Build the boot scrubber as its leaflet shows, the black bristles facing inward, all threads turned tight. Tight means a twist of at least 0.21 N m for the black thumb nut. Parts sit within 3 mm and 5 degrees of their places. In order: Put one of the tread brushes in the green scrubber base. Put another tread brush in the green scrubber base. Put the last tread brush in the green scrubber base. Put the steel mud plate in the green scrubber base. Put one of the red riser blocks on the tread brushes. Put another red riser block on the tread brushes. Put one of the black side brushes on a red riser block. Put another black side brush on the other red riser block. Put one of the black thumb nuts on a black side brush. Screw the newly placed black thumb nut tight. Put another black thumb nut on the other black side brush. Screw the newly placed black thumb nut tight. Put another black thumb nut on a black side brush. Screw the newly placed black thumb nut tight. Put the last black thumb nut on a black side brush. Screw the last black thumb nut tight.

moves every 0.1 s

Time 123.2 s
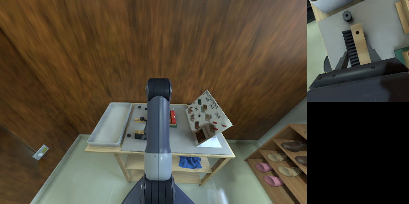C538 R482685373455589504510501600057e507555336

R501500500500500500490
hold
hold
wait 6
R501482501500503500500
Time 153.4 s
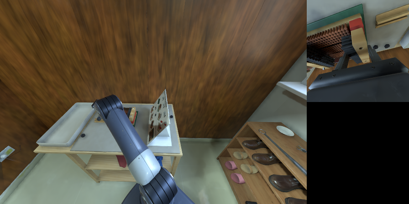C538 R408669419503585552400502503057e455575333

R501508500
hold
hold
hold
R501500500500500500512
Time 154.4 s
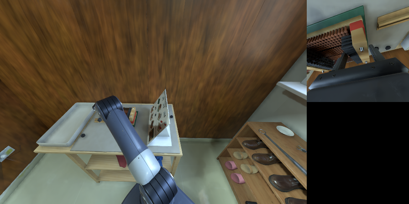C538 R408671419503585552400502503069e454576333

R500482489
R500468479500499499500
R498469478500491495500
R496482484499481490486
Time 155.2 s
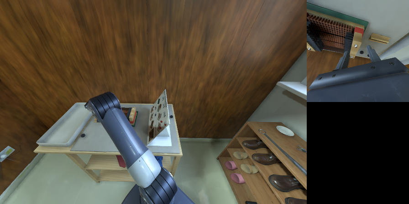C538 R402660407498586550417527451055e455566325

R485501485499467484500
R485501485500468485500
R483502484500468485500
R483502484501468486500
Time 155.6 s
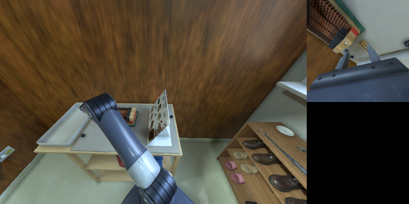C538 R394661401494588548458541419055e453566323

R483502485501467486500
R483502485501467486500
R483503485502468486500
R483503484503467487500
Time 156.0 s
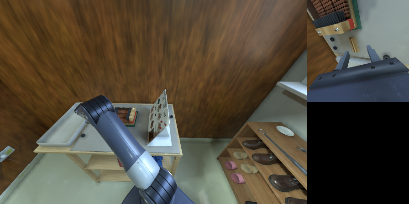C538 R387662395490588546504546411055e450567320

R483503484503466487500
R484503485503468487500
R483504484504467487500
R483505484504467487500
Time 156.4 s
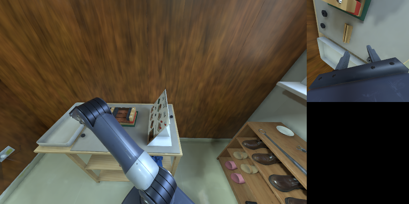C538 R378664387485589543560543433055e447568318

R483505484504467488500
R483506485505467488500
R483506486506467488500
R483506485506467488500
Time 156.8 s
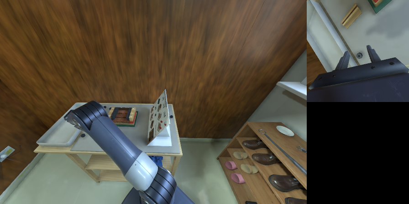C538 R371667382481589541589533468055e444571316

R485508485506467489500
R485509486506467489500
R485510487507467489500
R486511488507467490500
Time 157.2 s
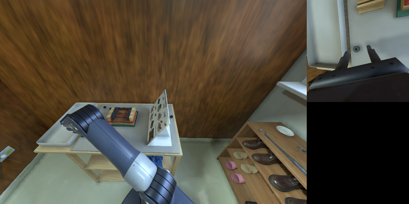C538 R363672375476589538596515525055e440574315

R489514489507468490500
R491516492507470491500
R495518495506478493500
R499515498504488497500
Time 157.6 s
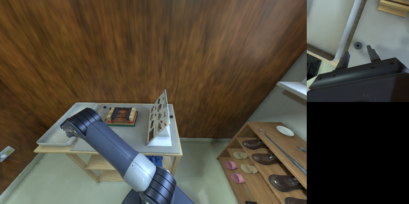C538 R360679372473589536580501559055e437578315

R501509499501495499500
hold
R501499501500500500500
hold
R501499500
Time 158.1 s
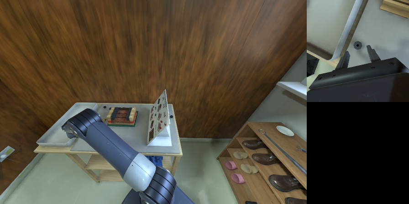C538 R360681372472589536579500561055e437580315

hold
hold
R497509505
R494519510
R494522510
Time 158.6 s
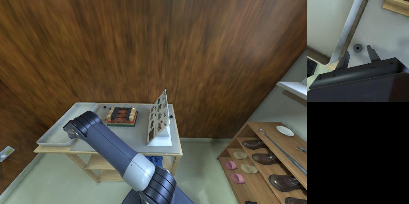C538 R358687375473589536579500561055e435584317

R496517507500500500500
R498509503
R500502501
hold
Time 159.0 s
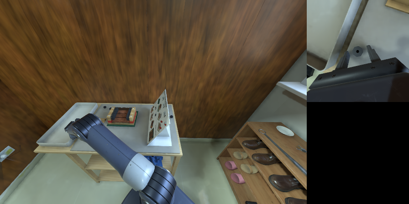C538 R357690376473589536579500561055e433590318

R501498500500500500460
R501499500500500500460
R501499500500500500460
R501499500500500500460
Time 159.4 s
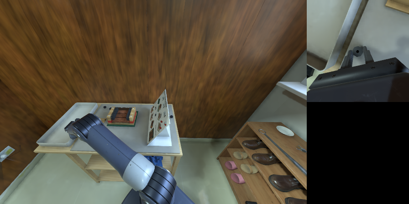C538 R357690376473589536579499561029e433590318

R501499500500500500467
hold
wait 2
R509484497500501500500
R519469496500503500500
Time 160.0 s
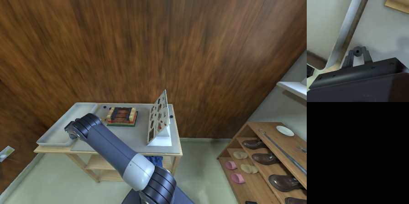C538 R358688376473589536579499561029e434587317

R530463501500505501500
R538469507500507500500
R544473512500507500500
R546478514500507500500
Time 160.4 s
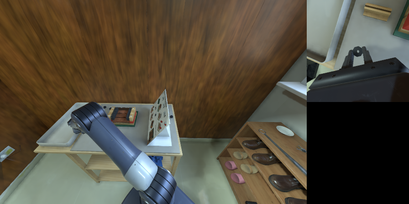C538 R373674378476589538584500554029e444570316

R547482515500507500500
R548483517500508499500
R547485518500507499500
R547487518500507500500
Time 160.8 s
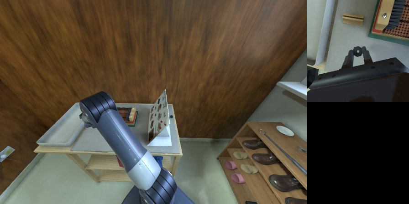C538 R393667385480589541590500544029e455560318

R548489518500507500500
R548489519500507500500
R547490520500507500500
R548491520500508500500
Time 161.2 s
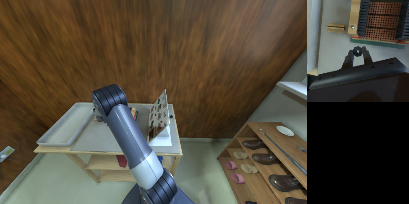C538 R414662393484589542594500534029e466554319

R549492520500508500500
R548493520500507500500
R547494520500507499500
R548495521500508499500
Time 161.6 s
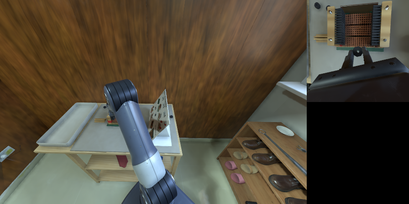C538 R435659402489589544597500524029e476550322

R548496521500509500500
R543499519500509500500
R530504513501507500500
R517508507501505500500
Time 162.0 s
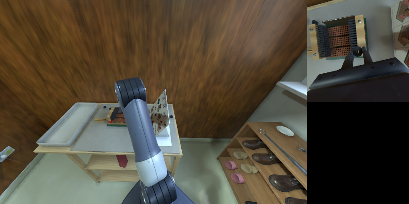C538 R452659410494589545599501512029e482550325

R507506502
R502502500
hold
hold
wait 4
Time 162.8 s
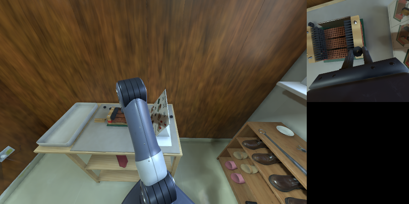C538 R454661410495589545600500510029e483551326

hold
R500501498499501499500
R499503497499501498500
R499504497499500499500
R501505498
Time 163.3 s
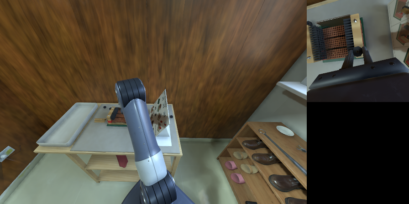C538 R454662410497590544600499509029e482551326

R502505499
R501504499
R500502499
hold
hold
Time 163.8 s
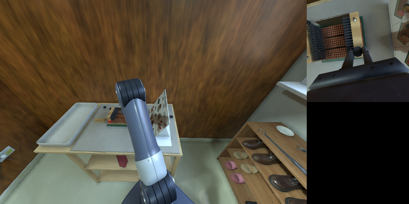C538 R454664410497590544600499509029e481552327

R500501500500500500513
hold
hold
hold
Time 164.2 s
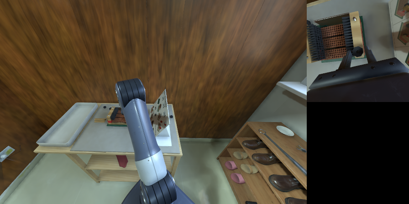C538 R454664410497590544600499509042e481552327

R501499499496500499500
R502500499487500498500
R501500499481500498500
R500500499480500499500
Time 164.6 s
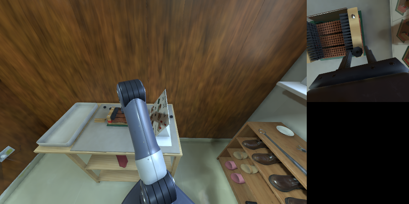C538 R454665410499596529600499509042e481555331

R500499498480500499500
R501499498480500499500
R501498498484500499460
R501499499492500499460
